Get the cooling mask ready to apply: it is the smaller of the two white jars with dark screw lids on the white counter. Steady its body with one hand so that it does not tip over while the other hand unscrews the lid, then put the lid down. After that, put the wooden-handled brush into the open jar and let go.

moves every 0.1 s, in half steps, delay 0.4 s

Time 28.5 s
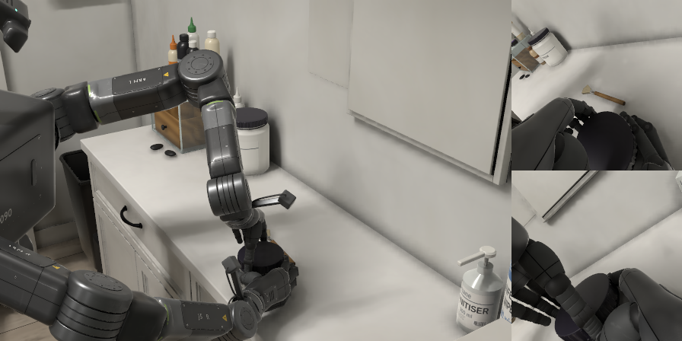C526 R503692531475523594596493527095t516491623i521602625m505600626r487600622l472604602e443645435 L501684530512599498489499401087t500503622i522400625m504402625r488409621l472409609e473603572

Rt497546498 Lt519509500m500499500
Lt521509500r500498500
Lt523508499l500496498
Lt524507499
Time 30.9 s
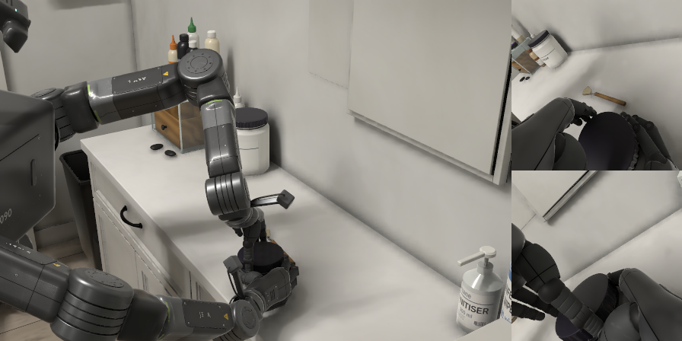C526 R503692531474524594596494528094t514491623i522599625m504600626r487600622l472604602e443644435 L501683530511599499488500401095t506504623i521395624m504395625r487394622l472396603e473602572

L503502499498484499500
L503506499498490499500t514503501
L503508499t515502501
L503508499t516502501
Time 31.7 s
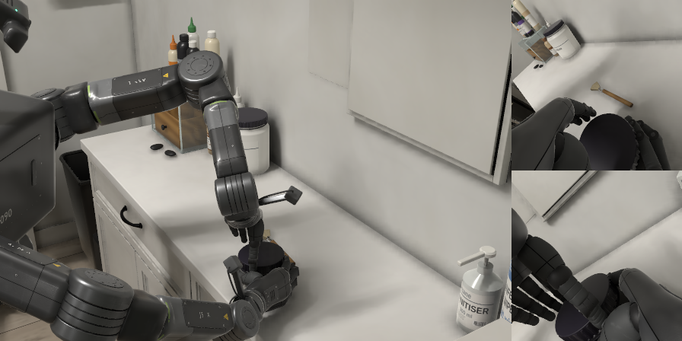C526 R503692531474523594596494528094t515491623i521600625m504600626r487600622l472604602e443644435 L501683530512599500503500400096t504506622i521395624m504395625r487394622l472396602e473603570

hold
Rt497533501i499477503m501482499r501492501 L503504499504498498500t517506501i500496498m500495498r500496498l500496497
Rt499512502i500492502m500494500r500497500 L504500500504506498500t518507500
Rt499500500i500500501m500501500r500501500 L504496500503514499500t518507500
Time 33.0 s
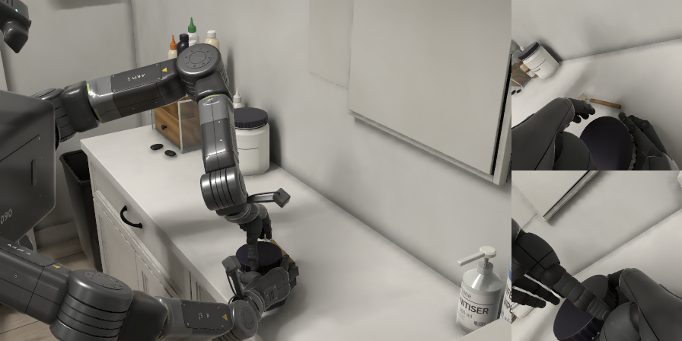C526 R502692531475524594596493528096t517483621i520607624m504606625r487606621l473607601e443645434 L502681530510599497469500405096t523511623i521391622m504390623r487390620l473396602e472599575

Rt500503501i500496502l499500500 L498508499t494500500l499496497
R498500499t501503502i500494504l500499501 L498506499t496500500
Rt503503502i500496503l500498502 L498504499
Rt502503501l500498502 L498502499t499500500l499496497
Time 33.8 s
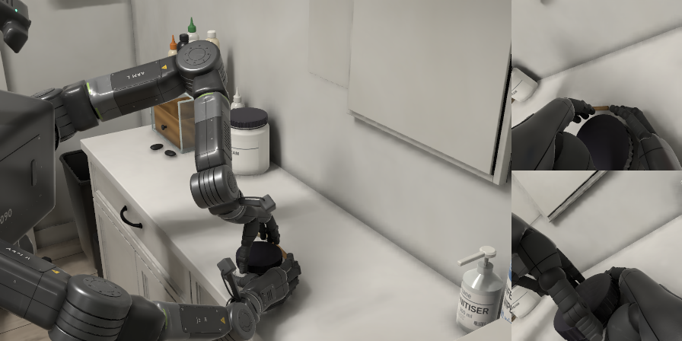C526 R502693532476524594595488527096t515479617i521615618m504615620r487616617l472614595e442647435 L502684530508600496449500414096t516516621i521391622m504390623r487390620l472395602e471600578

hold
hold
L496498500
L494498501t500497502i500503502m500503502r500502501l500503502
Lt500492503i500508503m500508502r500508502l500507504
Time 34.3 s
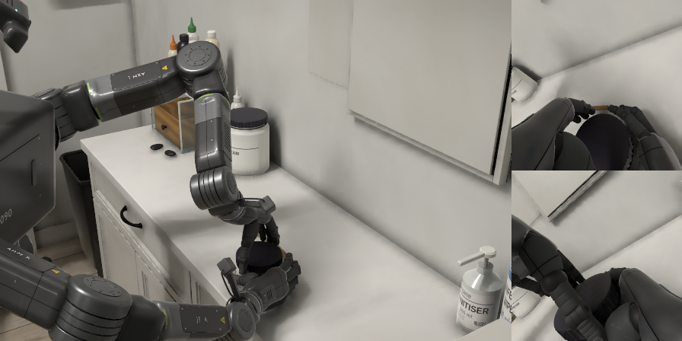C526 R502693532476524594595488527096t516479618i521615619m504615620r487616617l472613596e442647435 L502684530508600496450500414096t515516621i521391622m504390623r487390620l472394601e472600578

Lt500488503i500512503m500512502r500512502l500510505
Lt500489502i500510502m500512501r500510501l500509504
Lt500494500i500501500m500512500r500511500l500503501
Lt500498500i500505501m500501500r500504500
L497496498t500476503i500517503m500506501l500499500
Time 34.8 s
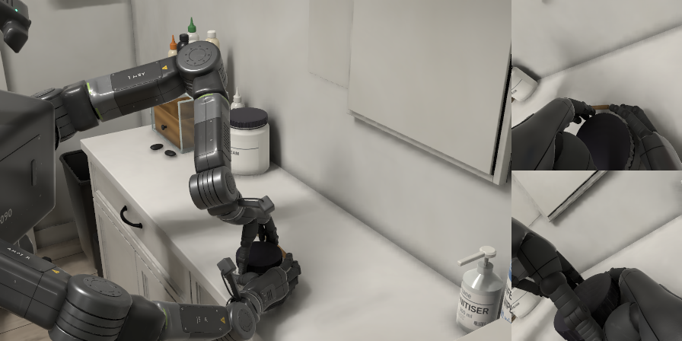C526 R502693532476524594595488527096t516479618i521615619m504615620r487616617l472613596e442647435 L502684531508600496450500414096t515511623i521396625m504395625r487395621l472399604e471600578

Lt501454499i500528502m500512500
Lt502447496i499531501m500515500
Lt502445496i499535499m500521498r500501500l500501501
Lt503444496i499536498r500506500l500505502
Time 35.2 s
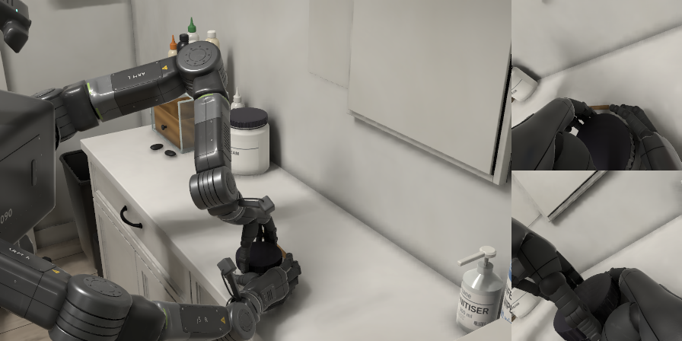C526 R502693532476524594595488527096t516479618i521615619m504615620r487616617l472613596e442647435 L502684531508600496450500414092t516507623i521400625m504401625r487406622l472404606e471600578

hold
Lt503443495
Lr500507500
R494498501 L498504499
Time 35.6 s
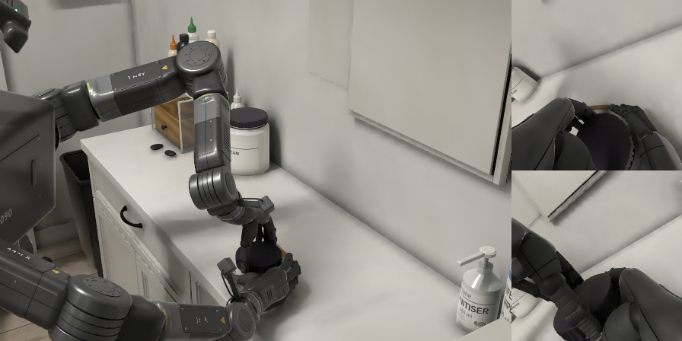C526 R502693532476524594595488527096t516479618i521615619m504615620r487616617l472613596e442647435 L502684530508600496450500414088t515505625i521401625m504401626r487406622l472405607e471600578

R493498503t500502502i500497502m500498502r500496502l500498502 L498506499
Rt500508505i500491505m500493505r500490505l500492505 L498506499
R497496501501498498500t500511506i500488506m500489505r500487504l500490507
Rt500502501i500499500m500487503r500488503l500491506
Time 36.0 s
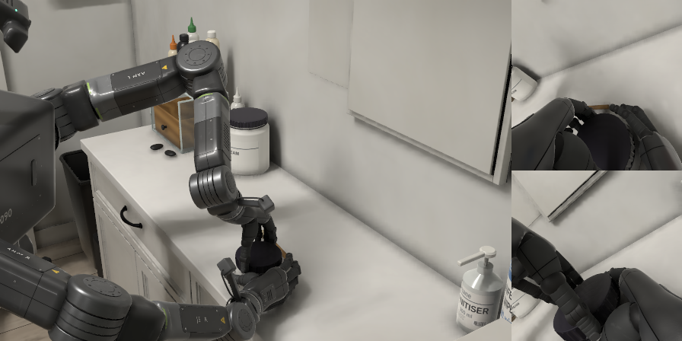C526 R502693532476524594595488527096t516479618i521615619m504615620r487616617l472613596e442647435 L502684530507600495450500414088t515505625i521402625m504402625r487409622l472410609e471600578

Rt500499498i500498500m500488501r500490501l500492504
Rt499499498m500489500r500488500l500493504
Rt499502500i500494502m500499500r500498500l500498501
Rt499513505i500491504 L498506499
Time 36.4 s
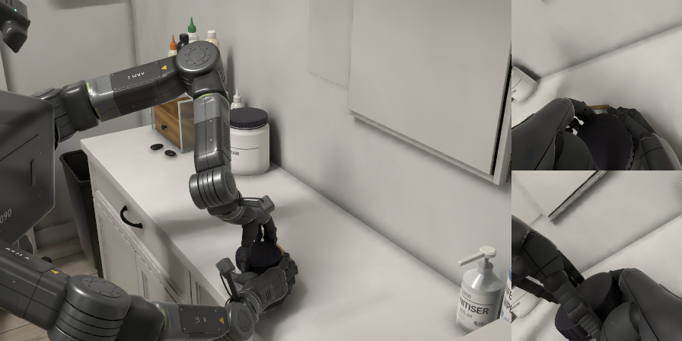C526 R502693532475524594595488528096t516479620i521613621m504606625r487605621l472604602e442647435 L502684531508600495449500414088t515505625i520402625m504402625r487410621l472410609e471600578

Rt500515506r500503500
Rm500500501r501500500
Rt500510503m500499500
Rt499508502i501491503m500497500r500499500
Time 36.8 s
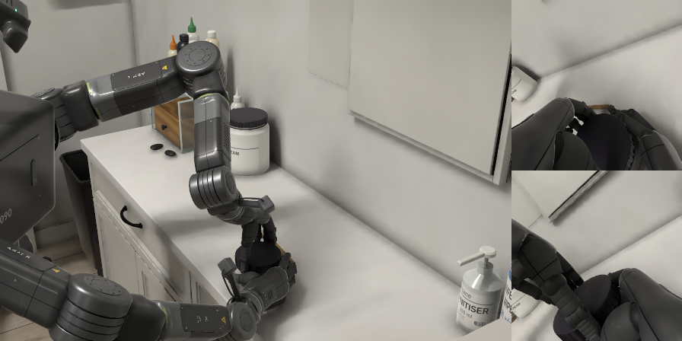C526 R502693532476524594595488528096t515479618i520611622m504598625r487596622l472598606e442647435 L501684531508600495450500414089t515506625i520403625m504402625r487410621l472410609e471600578

Rt499508502i501490504r500498500 L498506499
Rt499505501i500492503r500498500
R494498501t499501500i500498501m500499500r500499500
R493498500t500499500i500499500m500501500r500501500
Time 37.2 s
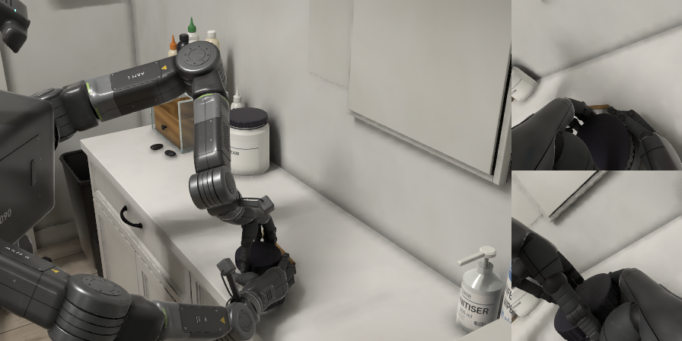C526 R501693532475524594595488528096t517486622i521613621m504600625r487598621l472598606e442647435 L501684531508600495449500414088t515506625i520402625m504402625r487410621l472410609e471600578

Rt500498499i500500499m500502500r500502500l500501499
Rt500498499i500500499m500502500r500502500l500502499
Rt498501500i501491504m500497500r500496500l500501500
Rt498500500m500490500r500494500l500498501
Rt498500500m500488500l500496502
Rt499519504i500485505m500497500r500501500l500499500
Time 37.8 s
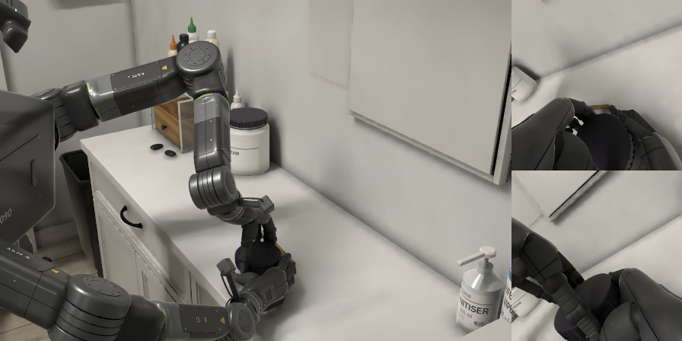C526 R501693532475524594595488528096t517483620i520615620m504602625r487600621l472599605e442647435 L501684530508600495449500414089t514506625i520403625m504402625r487410621l472410609e471600578

Rt500542505i500476507m500493501r500502500
Rt501558500i500467507m500487500l500503499
Rt500553499i500466507m500484500r500497501 Lt505443496i500534499m500519499r501507500
Rr500495501l499501500
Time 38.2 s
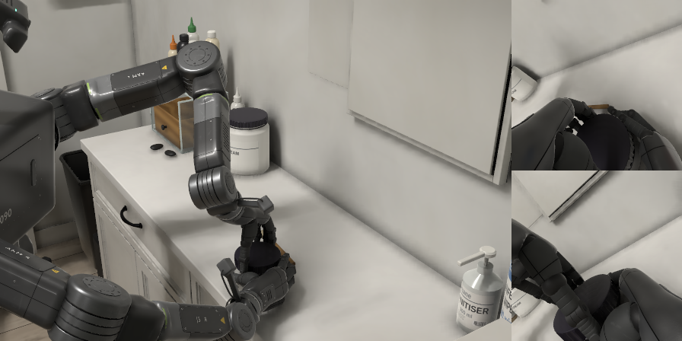C526 R502693532475524594595488528096t517484621i520610622m504598625r487597621l472595607e442647435 L501684530508600495449500414089t514506625i520403625m504402625r487410621l472410609e471600578

Ri501467506m500483499r500494501l500498501
Rr500493501
Rt499551498l500502499
R498498499500500500500
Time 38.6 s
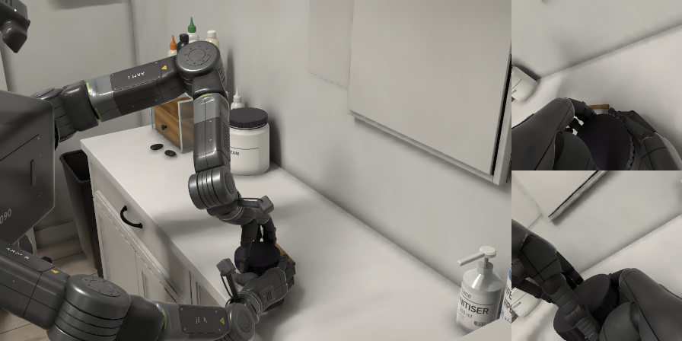C526 R501693532475524594595489528096t518490623i519609623m504599626r487598622l472598606e442647434 L501684530508600496449500414089t514506624i520403625m504402625r487410621l472410609e471600578

hold
hold
hold
Rt498543500i501472507m500485500r501494501
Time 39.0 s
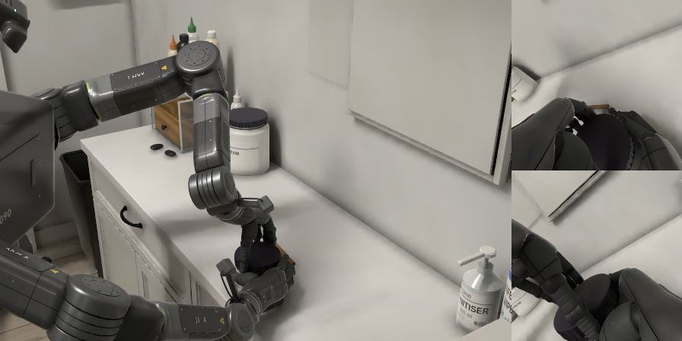C526 R501693532475524594595489528096t518490623i519611622m504599626r487598622l472597606e442647434 L501684530508600495449500414089t514506624i520403625m504402625r487410621l472410609e471600578

Rt499518502i501489504m500494500r500497500l500501500
Rt500500499i500501500m500501500r500501500
R499498502t500499500i500501500
Rt499498500i499500500m500501500r500501500l500502499
Rt499499500i500501499m500502500r500502500l500502499
Rt499499500i500503497m500504500r500505500l500504498
Rt498494497i502506494m500509497r500511497l500509494
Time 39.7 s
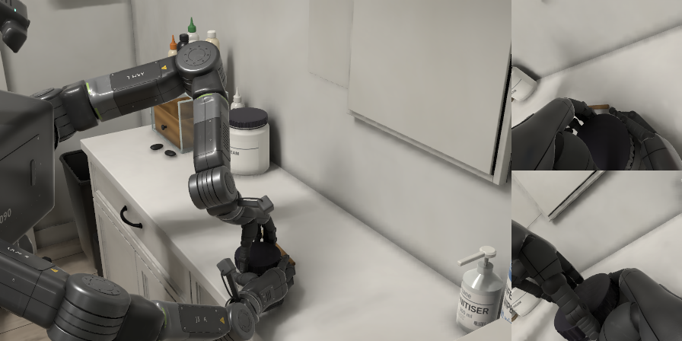C526 R501693532475524594595490528096t519489622i519613621m504601625r487600621l473598606e442647434 L501684530508600495449500414089t514506624i521403625m504403625r487410621l472410609e471600578

Rt497494497i503509492m500509497r500511497l500509494
Rt497497497i503506493m500507497r500508497
Rt497500498i501499500l499505496
Rt495502499i500495504
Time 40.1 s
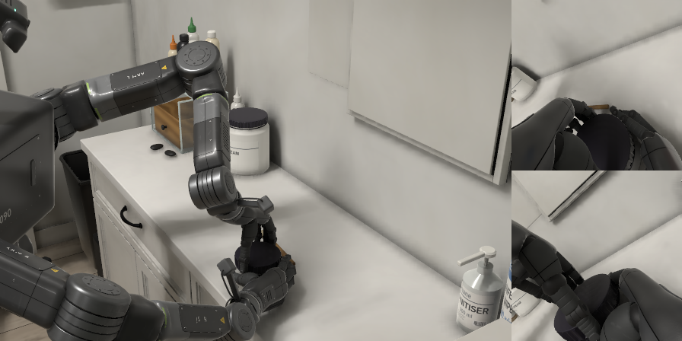C526 R501693532475524594595489528096t518482621i519616619m504606625r487605621l473603603e442647434 L501684530508600495449500414089t515506625i521403625m504402625r487410621l472410609e471600578

Rt500502501i500493506l499503498
Ri500494505
Rt502501502i500495503l499503498
Rt500501501l499504497
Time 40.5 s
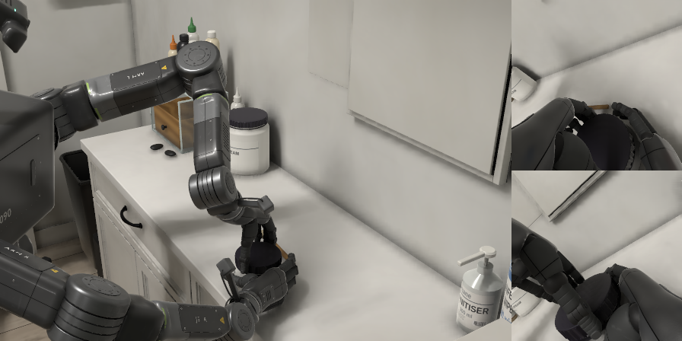C526 R501693532475524594595489528096t514479618i521619616m504613622r487613618l473607601e442647434 L501684530508600495449500414089t515506625i521403625m504403625r487410621l472410609e471600578

Rl499503498
R497500501503500502500
R494504501508502503500
hold
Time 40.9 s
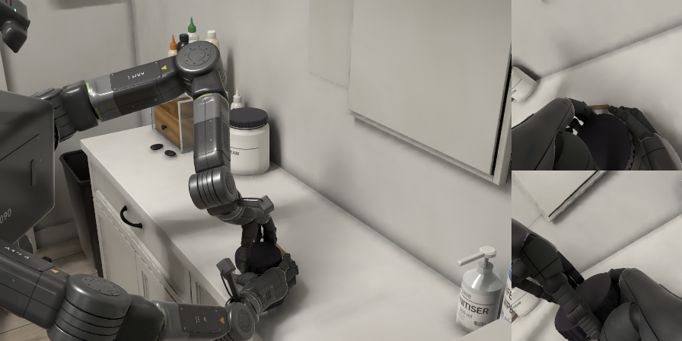C526 R501693532475524594595489528096t515481619i521612620m504613622r487613618l473609599e442647434 L501684530508600495449500414089t515506625i521403625m504403625r487410621l472410609e472600578

hold
hold
Rt500505503i500497502m500495503r500495503l500492506
Rt500510505i500491505m500489504r500489503l500488508
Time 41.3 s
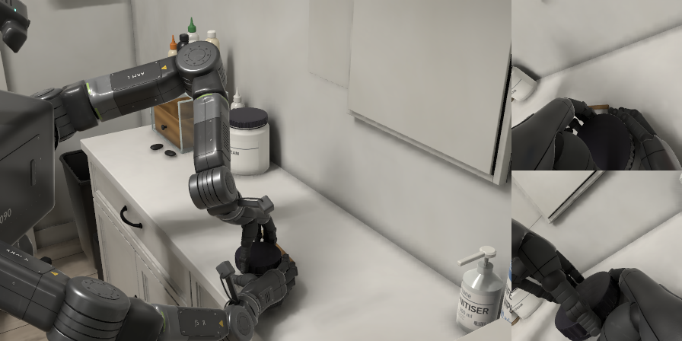C526 R501694532476520595596489527096t515481620i521612620m504613622r487613618l472611598e441649435 L501684530508600495449500414089t515506625i521403625m504403625r487410621l472410609e472600578

Ri500492504m500487503r500487503l500488507
Rt500501500i500500499m500488501r500489501
Rt500502500m500488500r500490500l500499500
Rt500512504i500491504m500501500r500499500l500502499
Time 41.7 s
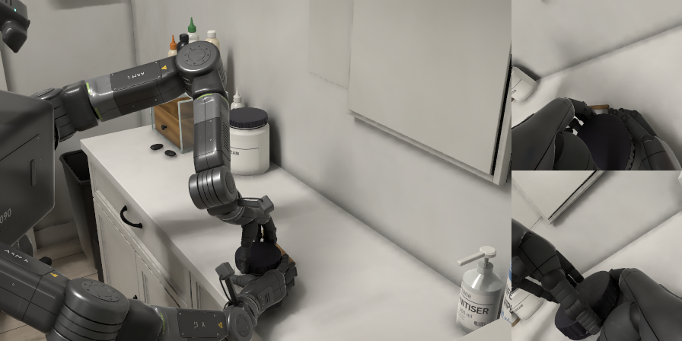C526 R501693532476520595596489527096t515482621i521612621m504608624r487608620l472604603e441649434 L501684530508600495449500414089t515506625i521403625m504403625r487410621l472410609e472600578

Rt500533507i500480507m500496501
Rt501553504i500470507m500490500l500502499
Rt502561500i500466507m500484500r501492501l500499500
Rm500483499r501489501
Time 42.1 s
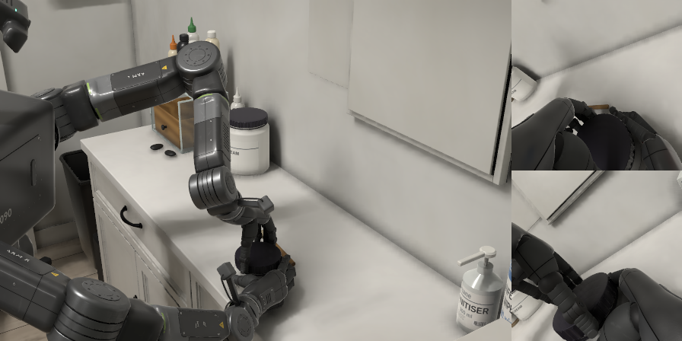C526 R502693532476520595596489527096t515482620i521611622m504599625r487598621l472597606e441649435 L501684530508600495449500414089t515506625i521403625m503403625r487410621l472410609e472600578

Rt501556499l500501500
R495498504500500500500i500467506m500482500
hold
Rt500556499l500499501
R496498507 L498506499500496500500
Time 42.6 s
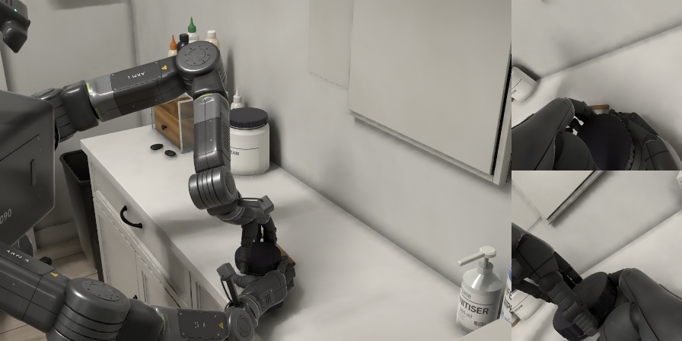C526 R501694531475520595596490527096t516489623i520609623m504600626r488599621l473598606e441649434 L501684530508600495449500414089t515506625i521403625m504403625r487410621l472410609e471600578

R495498508 L498506496500486500500
R494498510t499556499l500501500 L498506496502474501500
R494498510 L499506494502468501500t507444497i498534499m501520499
R495498511i501466507l500499500 L499506494500466500500
L496506495500464500500t516444497r500508501
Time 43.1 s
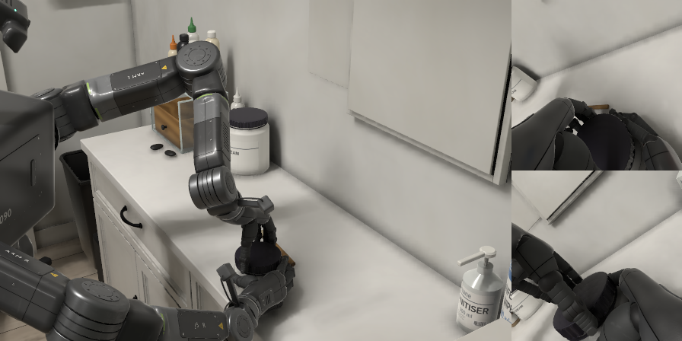C526 R501694532475520595596490527096t516488623i520610622m504600626r488599621l472598606e441649435 L501684530508600495451500413089t514506625i521403625m504402625r487410621l472410609e472600578

Rm500483499r500489501l500503499 L496506495500462500500t522444497
R497500508l499506497 L496506495500462500500t527445497m498522498
L498508496500462500500t531445497i495534498m497523498r499510501
R500502507 L499508494500460500500
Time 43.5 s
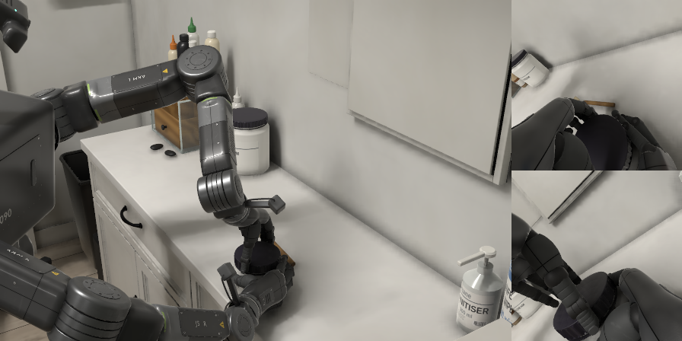C526 R501693532473520594595490529096t515488623i521610622m505600626r488599621l473598606e442648435 L502684530508600497469500405088t502504623i523403625m506401625r488406621l472410609e473602574

L499506494500458500500
R500504507 L500506496498460499500t535445498i492534498m495523499r498510501
L498506496497462501500
L498506496497464501500
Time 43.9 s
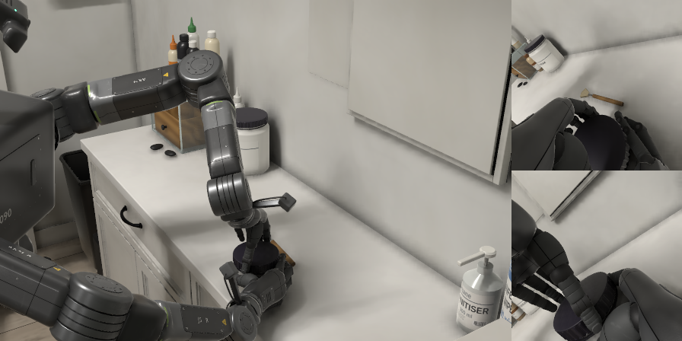C526 R500693532470520593594492532096t514488623i522610623m505600626r488599622l472603603e443647437 L502684530509600500487501401086t495503622i525404625m507400625r489403622l472410609e473604571

L499506494498468499500
Rt502555499i498470505m499483499l500501499 Lt539445498i490534497m495524498
hold
hold
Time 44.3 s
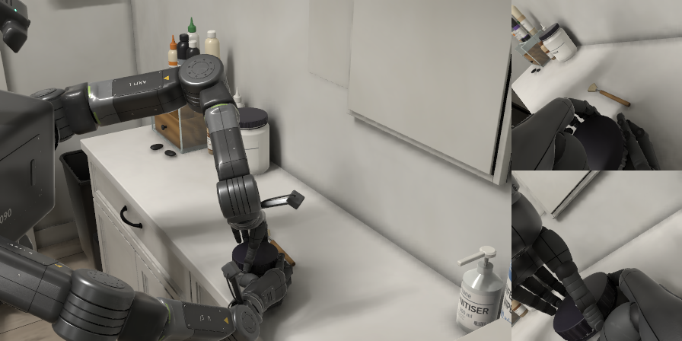C526 R500693532468520593594492534096t514489623i522608623m505599626r488599622l472603603e443646437 L502684531509600501503501400084t491501621i526404625m506400625r486403622l472410609e474605570

L497506493497472501500i491533498m495524498r499509501
L497506493497464501500
L497506493499460502500
L495506492499460502500
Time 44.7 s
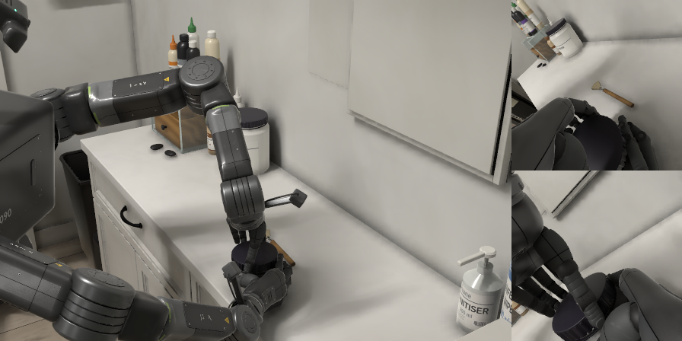C526 R500693532468520592593492535096t514489623i521608623m505599626r488599622l472604602e443646437 L502684531509600502506501400084t489501621i525404625m506399625r486403622l472410609e474606570

Rt503555499i499474504 L496506491498460499500m494525498l502499499
L496506491498460499500
L498506492497462501500t525448500i496533499m500523499r503507501l500502501
L499506490497464501500
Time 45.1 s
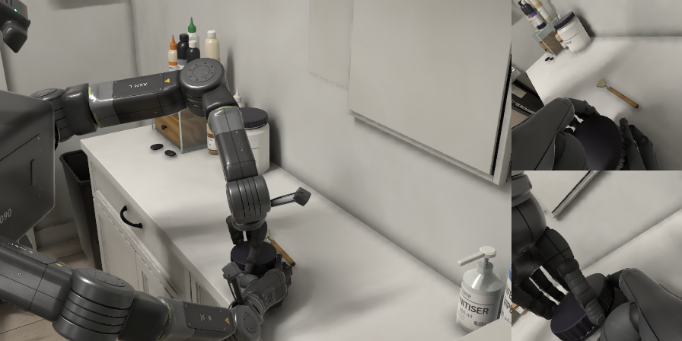C526 R500693531468521592593492535096t514487622i522604625m505599626r487598622l472604602e443646437 L502684531508600503518501402084t488500620i525404625m505399625r485402622l472410609e474607569

L499506490497470498500
Rt503556499i499477504r500491501 Lt531451501m496525499r499509501l500502501
L496506491497482501500t534452501i490533498l501503501
Lt536452501m494526498
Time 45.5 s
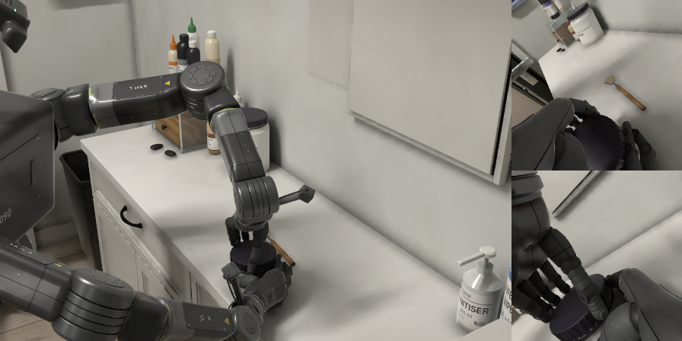C526 R500693531468521593594491534096t515487622i522604625m505599626r487598622l472604602e443646437 L502684531508600504531502405081t484497619i529404625m508398625r488400622l473410609e474608568

hold
Lt538452501i489533498m493526498r499510501l502502501
R501502517 L495506490498486499500t540451501
L494506487498488499500
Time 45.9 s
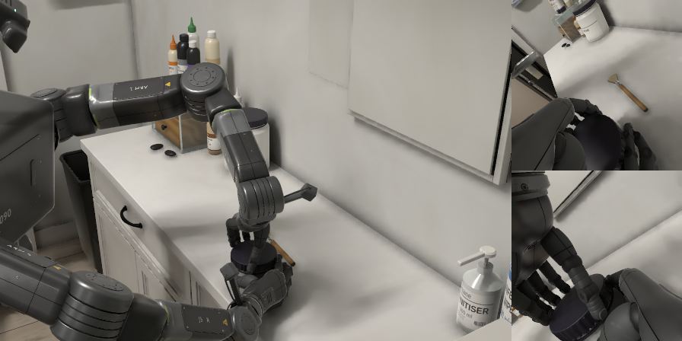C526 R500693531469521593594491533096t515487623i522604625m504599626r487598622l472604602e443647436 L502684531508600504534501406080t482496619i531405625m510397625r488400622l473410609e474609568

R501502522t502559498i498471504m500486499r501495501 L494506484t529452501i490532499m495524499r500508501l499501501
R501502524 L495506482497488501500
Rr500493501 L493508481497488501500
R500502526 L491508480496490500500
R499502528 Lt528453500l500501500
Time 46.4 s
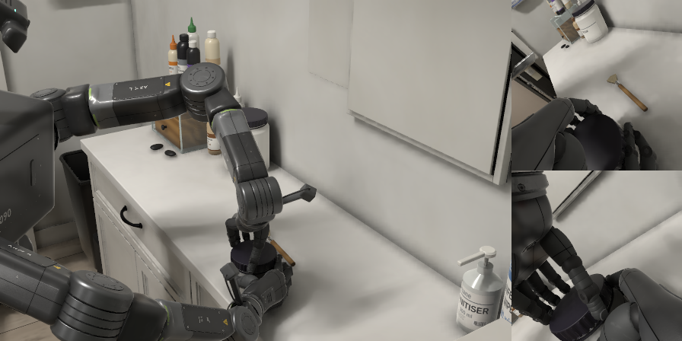C526 R500693531469521593594491533096t515487622i522604625m505599626r487598622l472604602e443647436 L502684531509600505533502406080t484496619i531404625m509397625r487400622l473410609e474608567

L491508480
hold
hold
hold
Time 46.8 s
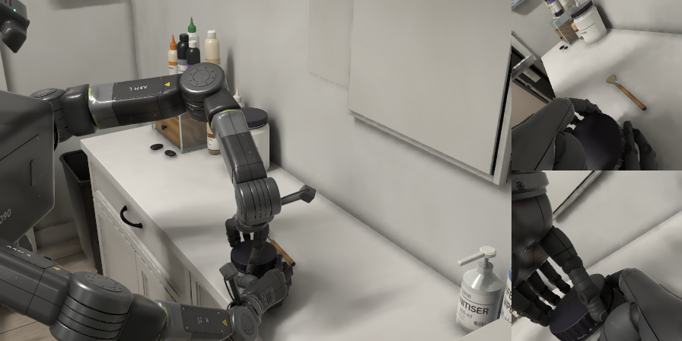C526 R500693531471521593594490532096t515487622i522603625m505599626r487598622l472604602e442647436 L502684530509599505531502405080t484494620i531402625m510395624r488398621l473409608e474608567

R501502529 L490508482497484501500
L490508482497482501500
L488510481494478501500
L490510479494476501500
R503504528 L490510479494474501500
L488512478496474500500i488534499m493527500r500509502l500501501
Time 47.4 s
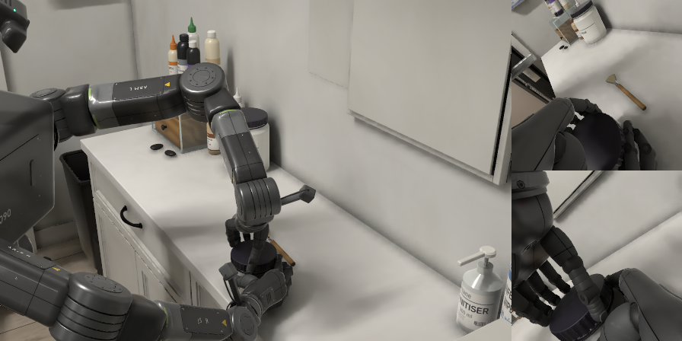C526 R500693532471521593594490532096t515487622i522603625m505599626r487598622l472604602e442647436 L502684530509599505532502405080t484493620i532402625m510395624r488398621l473409608e474609567

L488512478496474500500
R503502528503514499500 L488512478494474501500
L490512479
hold
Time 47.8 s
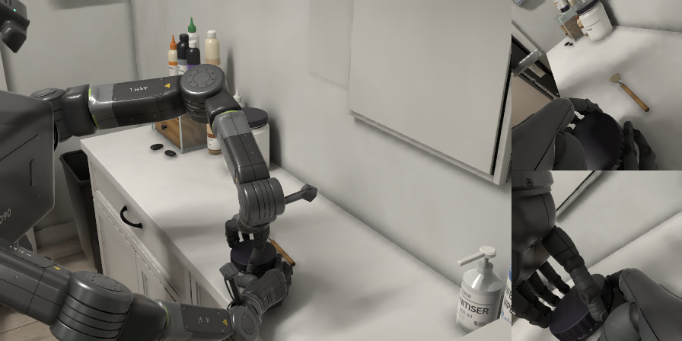C526 R500693532470521593594490533096t515487622i522603625m505599626r487598622l472604602e443647437 L502684530509599506538502408078t482491619i534402625m512394624r488397621l473408608e475609566

Lr499509502
hold
Lt524468504i490527501m495521501r499507502l500502501
R504504524 L490510479496486500500t508490503i496509502m497507501r500503501l500501500
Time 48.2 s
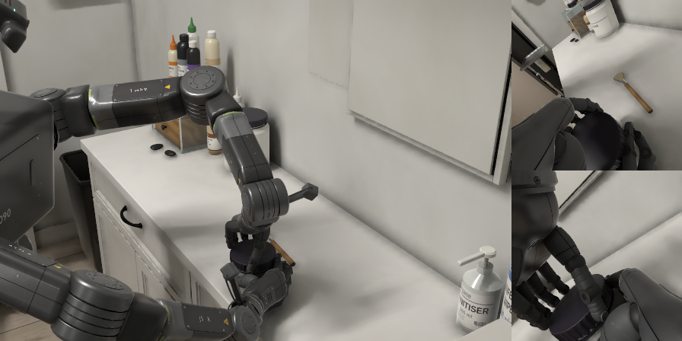C526 R500693532469521593594490534096t514487622i522603625m505599626r487598622l472604602e443647437 L502684530508599506542502409077t481489618i535402624m514394624r489395621l473407608e475610566

R504502519 L490508482496490500500t500501500i499500500m499500500r500499500l500499500
R503502514 L490506489496500500500t499503500i497499501m497500500
R502500508 L492502495496512500500t499505499i496500501m498501499r500499500l499498499e499490502
R502500501 L493496500497520498500t499505499i495502502m498501499r500499500
R501500498 L493494503499526497500t508514500i493498501m496497497r499496499l500494497
L494492506501530498500t521522502i489494500m494494497r499497499l500489495
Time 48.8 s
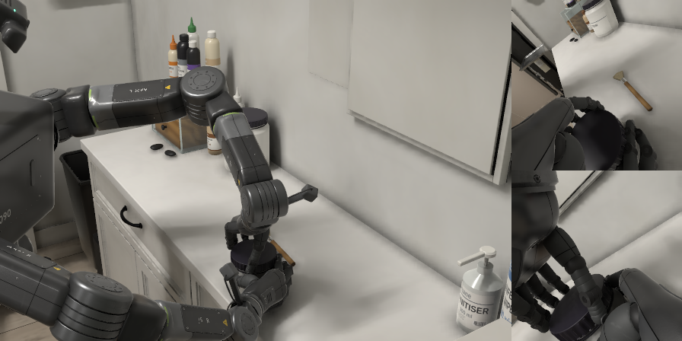C526 R500693532471520594594490531096t516487622i522603625m505599626r487598622l472604602e442648436 L501685529508600505540502408081t481488619i540397622m516389623r490393621l473407608e475610566

L496494507501532498500t530522502i485494499m492495499r499499500l499486493
R498498499 L500494504500534500500t527519499i488498499m493500501r499500500
L499494502500534500500t524515497i493501500m496503502l499494496
Rt500558498m501484499r502493501 L497496501500534500500t513507498m498504502
